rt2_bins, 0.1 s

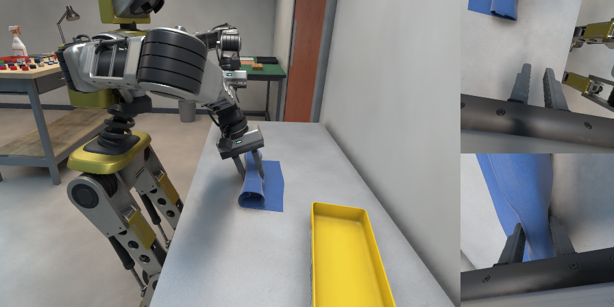R 399 -114 875, 37 4 -93, -92 -8 -37, 35. L 296 101 980, 4 -37 -93, -100 -10 0, 20. Base. Camera 440 -784 1241, -14 90 -42, 99 16 2

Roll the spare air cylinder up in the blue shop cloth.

0 128 128 130 125 145 128 195 128 128 128 128 128 128 210 128 128 128
